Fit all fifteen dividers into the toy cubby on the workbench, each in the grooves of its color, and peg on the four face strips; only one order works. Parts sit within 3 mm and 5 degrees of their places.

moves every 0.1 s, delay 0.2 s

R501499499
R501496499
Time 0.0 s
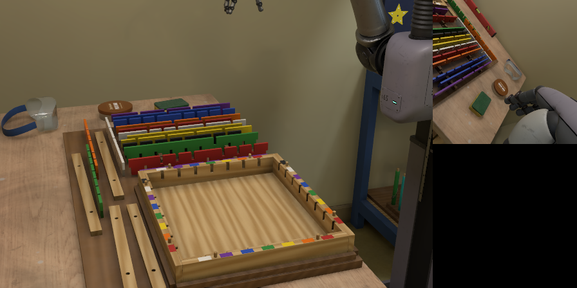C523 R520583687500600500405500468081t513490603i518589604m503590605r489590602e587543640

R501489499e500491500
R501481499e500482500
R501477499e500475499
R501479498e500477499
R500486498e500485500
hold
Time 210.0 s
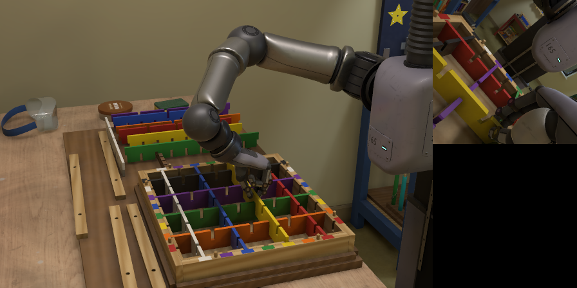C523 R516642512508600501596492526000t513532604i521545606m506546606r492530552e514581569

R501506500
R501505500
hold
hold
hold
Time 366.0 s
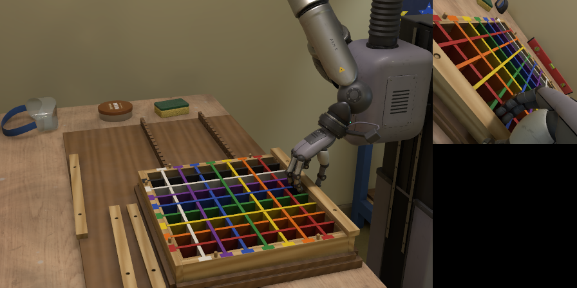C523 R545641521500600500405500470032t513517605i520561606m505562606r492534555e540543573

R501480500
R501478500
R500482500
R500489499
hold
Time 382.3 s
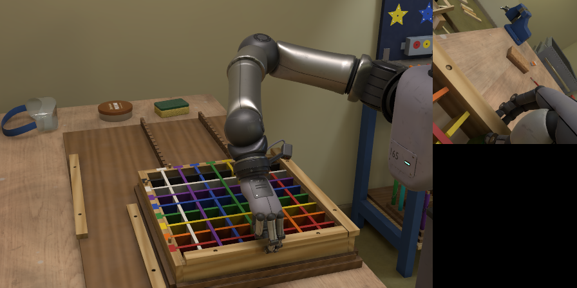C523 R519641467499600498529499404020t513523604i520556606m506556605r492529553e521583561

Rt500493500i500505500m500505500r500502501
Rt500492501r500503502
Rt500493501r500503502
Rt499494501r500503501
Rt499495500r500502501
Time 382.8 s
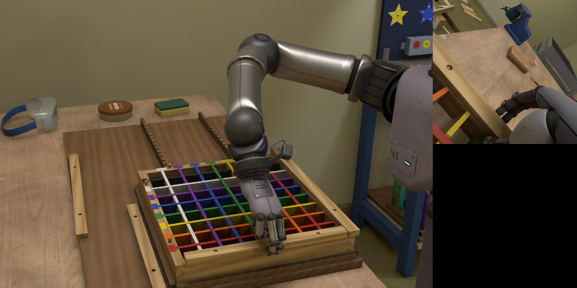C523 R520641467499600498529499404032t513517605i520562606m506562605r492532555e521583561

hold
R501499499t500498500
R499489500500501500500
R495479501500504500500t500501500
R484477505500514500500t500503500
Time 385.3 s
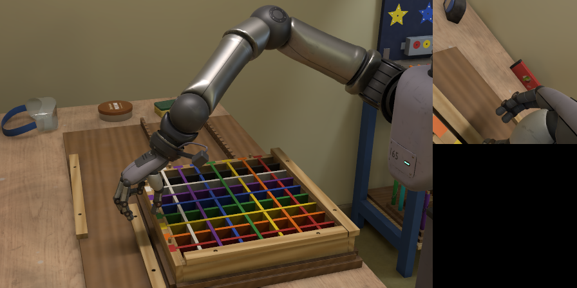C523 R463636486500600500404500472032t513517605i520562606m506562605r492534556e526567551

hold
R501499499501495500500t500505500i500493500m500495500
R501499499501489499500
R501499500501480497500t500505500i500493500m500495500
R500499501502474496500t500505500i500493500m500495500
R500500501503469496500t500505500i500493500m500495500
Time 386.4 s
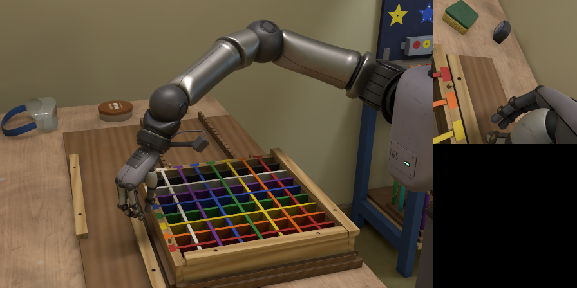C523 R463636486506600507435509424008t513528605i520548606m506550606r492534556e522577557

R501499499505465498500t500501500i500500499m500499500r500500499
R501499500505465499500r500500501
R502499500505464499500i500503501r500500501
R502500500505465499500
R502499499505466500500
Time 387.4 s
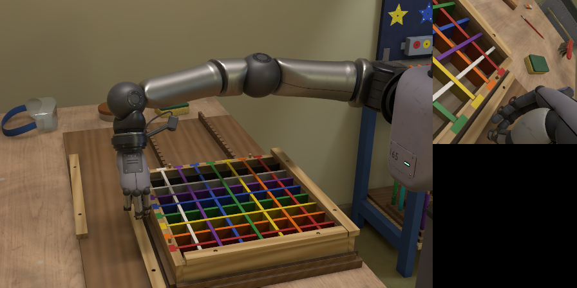C523 R463636487495597522523523405004t513531605i520548605m506547605r492534556e520589538

hold
hold
hold
R501502499
R501504500
R501506500
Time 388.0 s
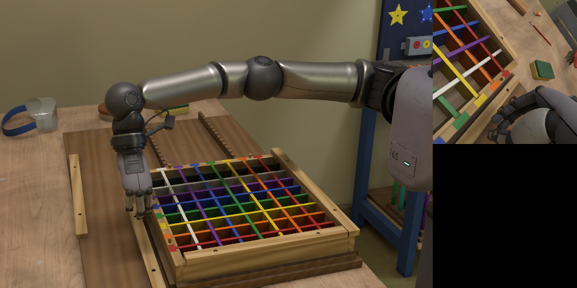C523 R463636487493597523527524407004t513531605i520548605m506547605r492534556e520589536

R501506500
R501506499
R502506499
R502506499
R502507500
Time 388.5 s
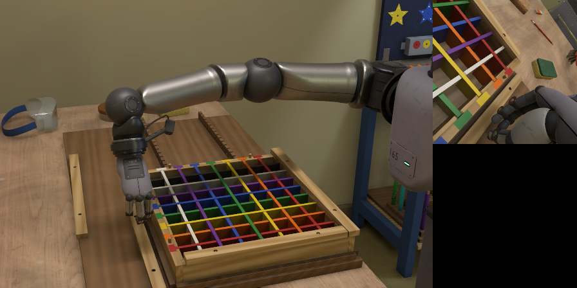C523 R463639487493597523527524407004t513531605i520548605m506547605r492534556e520590536

R501507500
R501507500
R501506500
R502506499
R502506500
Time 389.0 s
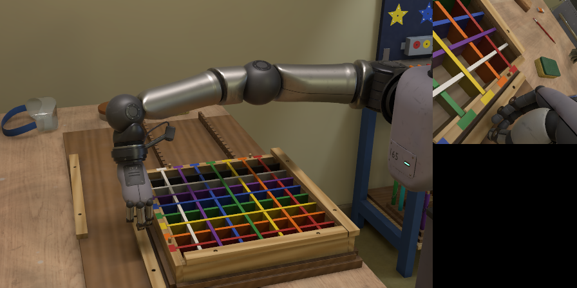C523 R463643487493597523527524407004t513531605i520548605m506547605r492534556e519592537

R501506500
R501506500
R501506499
R501507499
R501507499
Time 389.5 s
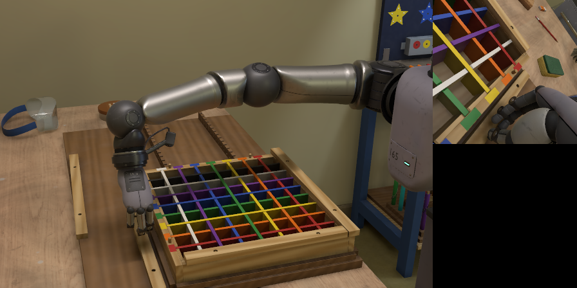C523 R463646487493597523527524407004t513531605i520548605m506547605r492534556e519593537

hold
R502502499
hold
hold
R501499500
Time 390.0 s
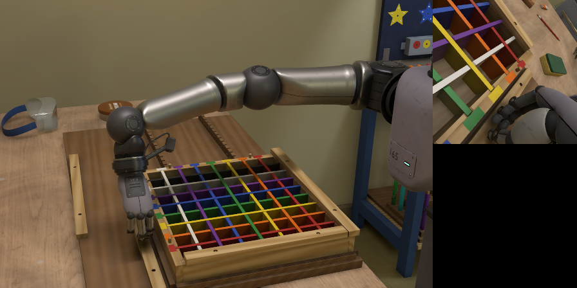C523 R463648487493597523527524407004t513531605i520548605m506547605r492534556e519594537

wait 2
R501502500
R501505500
R501506500
R501506499
R500503499
R498503499500500502500
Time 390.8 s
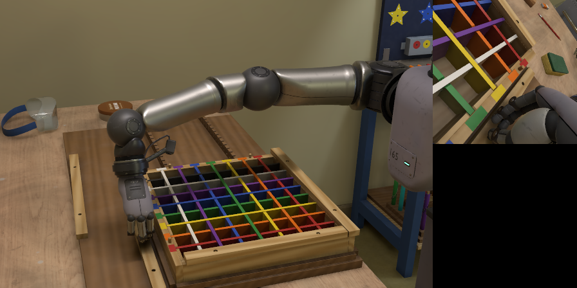C523 R463649487493597523527524407004t513531605i520547605m506547605r492534556e519595537

R495503499499500503500
R493502498499500505500i501502501
R492502498499500505500i501503501
R491502497499500506500
R491502497499500506500i501504501
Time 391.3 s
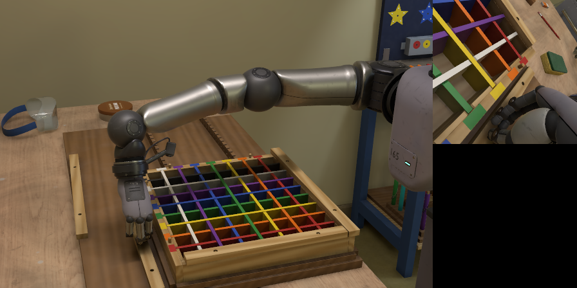C523 R462650486489597522526524406003t513530605i519545605m506547605r492534556e519595537

R492501497499500505500i501505502
R494498498i501506502
R497492499
R499483500500500501500i501506501
R500473500i500502500
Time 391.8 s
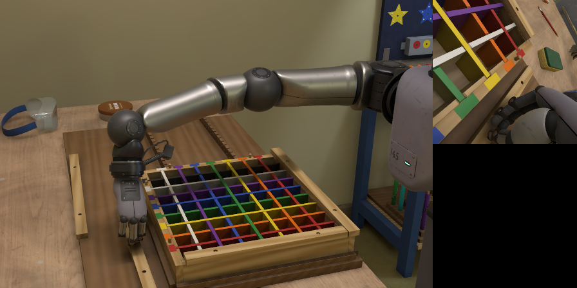C523 R458649485483597520524524406004t513530605i520547605m506547605r492534556e520595536

R501464500i499498500e501488501
R501464500i499497499e502488498
R501474500
hold
R502495499
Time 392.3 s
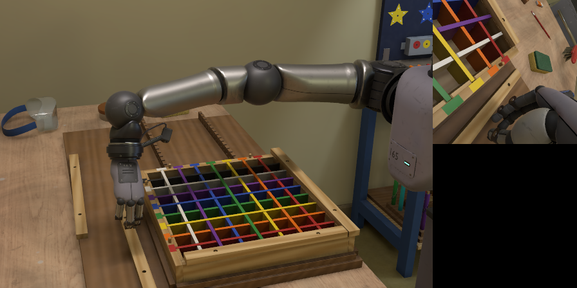C523 R458638485483596520524524406005t513530605i520548605m506547605r492534556e520590536

hold
hold
hold
hold
R501496500499504500500t500495500i500505500m500506500
R501494500498510499500t500487500i500514500m500514500
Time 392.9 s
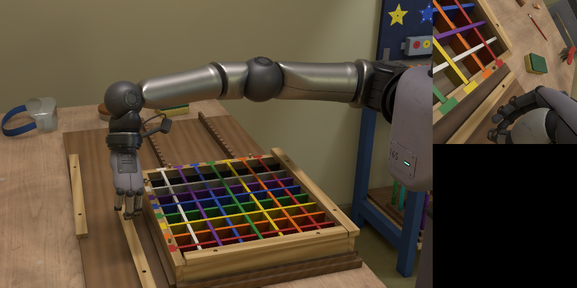C523 R458636485483596520524524406005t513530605i520548605m506547605r492534556e520589536

R501494500497519498500
R502496499496526498500t500491500
R502498499495531498500
R502498499495534498500
R502499499494535498500
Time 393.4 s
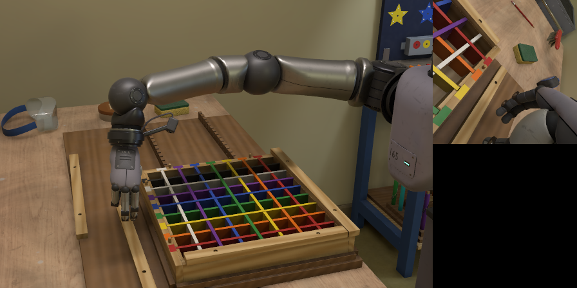C523 R458634485490598520498520402031t513518605i520561605m506561605r492534556e519586543

R502498499494535499500e503487523
R503499500493534500500
R503499500493534500500
R503499500494534501500
R503499499494535501500e506480506
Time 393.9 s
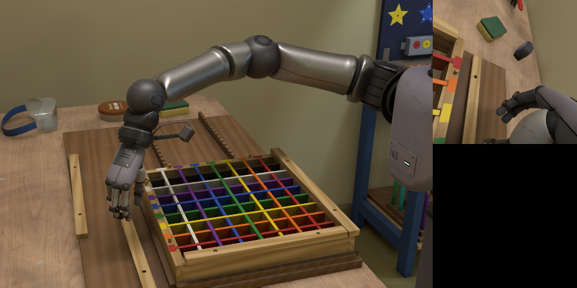C523 R459634485500599513450512414032t513517605i520562605m506561605r492534556e521580552

R503499499494535502500
R503499499494535502500
R503499499494534503500
R503500499495532503500
R503503499496526503500
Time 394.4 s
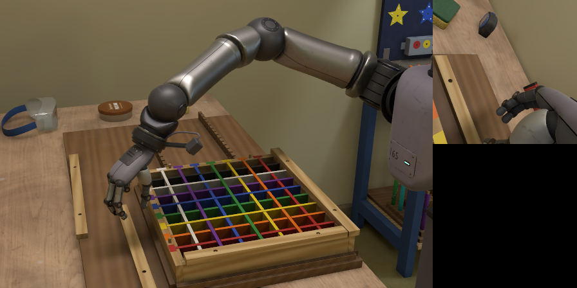C523 R459634485502600504414504448032t513517605i520562605m506561605r492534556e524571552

R502505500497519502500
R501505500
hold
hold
hold
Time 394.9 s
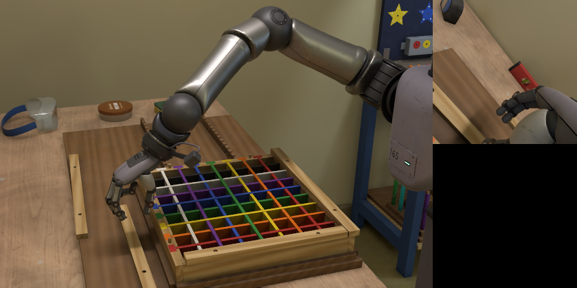C523 R460636485500600500404500472032t513517605i520562605m506561605r492534556e525566548

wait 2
R501508499e497506500
R501517499e496509498
R500525499e494514497
R499527500500499500500e495512495
R499527500e495513495
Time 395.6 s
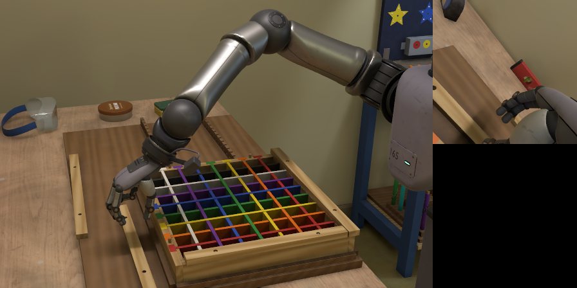C523 R460641485500600500404500472032t513517605i520562605m506561605r492534556e524569548

R500525500e495512494
R501522499e496511495
R501517499
hold
R501504500
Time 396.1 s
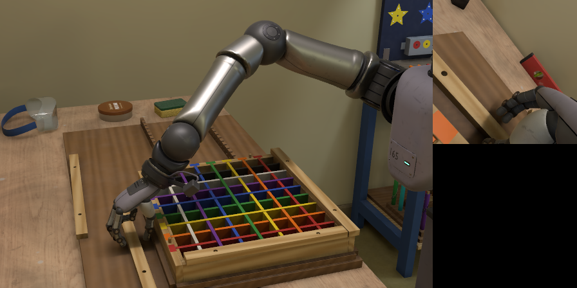C523 R459651485500600500404500471032t513517605i520562605m506561605r492534556e522574546

hold
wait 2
Rt500506500i500496500m500495500
hold
Rt500506500i500496500m500495500
Rt500505500i500496500m500495500
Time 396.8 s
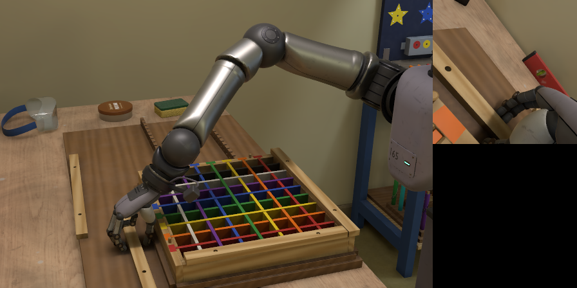C523 R459653485500600500404500471028t513519605i520560605m506559605r492534556e522574545

Rt500505500i500496500m500495500
Rt500500499m499500500
Rt500500499i500496500m500501499
Rt500507499i500499500m500496499
Rt501516497i499496499m500492498r500500498
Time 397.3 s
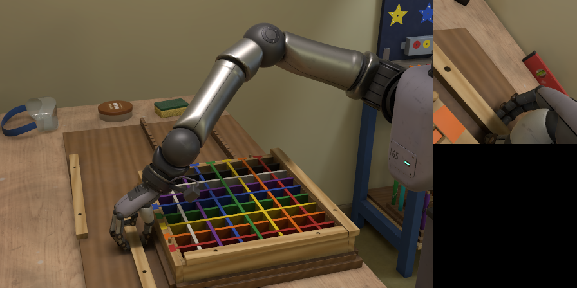C523 R459653485500600500404500471020t513522605i520555605m505556605r492534556e522574545

Rt502522493i499493497m499490496
Rt502522492i499491497m499489495r500500497
Rm499488495
Ri499490497r500500498
Rr500500498
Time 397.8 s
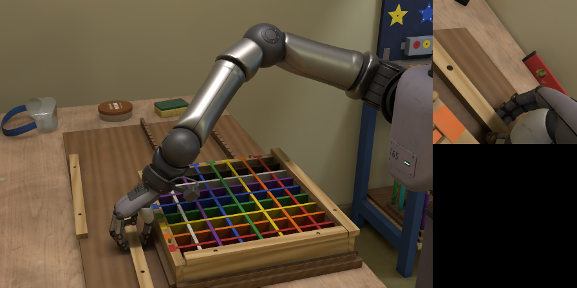C523 R459653485500600500404500471017t513525605i520555605m505554605r492534552e522574545

Rr500500498
hold
Rr500498500
hold
Rr500498501
Rr500498501
Rr500498501
Rr500498501
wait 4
R501488499
R501476499
R501463499
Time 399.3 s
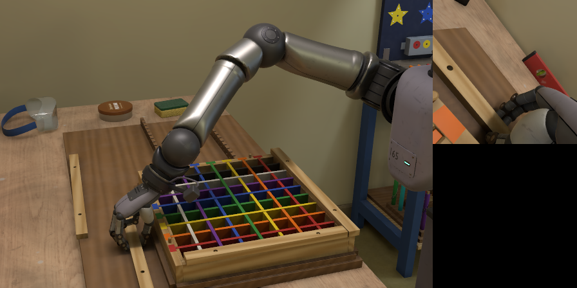C523 R459652485500600500404500471017t513525605i520555605m505554605r492529552e522574545

R502457501
R505457507501504500500e509480512
R509462515501510500500e511478515
R515475530500519500500
R521486543500527500500
